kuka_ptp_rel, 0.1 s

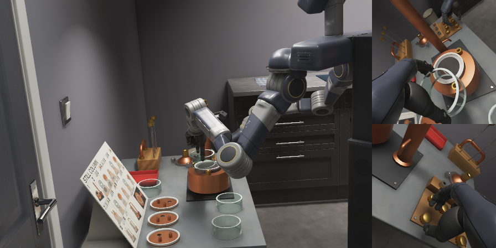R joints 28 53 -73 49 75 -43 -38, 632 -125 45, 3 3 -100, 70 71 5, 36, tips 15 21 124, 24 72 125, 6 72 125, -10 40 66, -22 39 60. L joints 72 48 -73 103 63 -77 -22, 470 245 190, 0 0 -100, -77 64 0, 94, tips 15 8 124, 24 -101 125, 6 -100 125, -10 -43 56, -22 -42 51. Torso joints 613. Base. Camera -786 1442 753, 72 -65 -24, -68 -73 -8

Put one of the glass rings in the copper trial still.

R: PTP_REL {A1 0.04, A2 -0.01, A3 -0.02, A4 0.06, A5 -0.03, A6 0.00, A7 0.04}
R: GRIP(36.0)
L: PTP_REL {A1 -4.31, A2 0.25, A3 0.37, A4 -0.81, A5 -2.97, A6 1.03, A7 4.56}
L: GRIP(78.4)
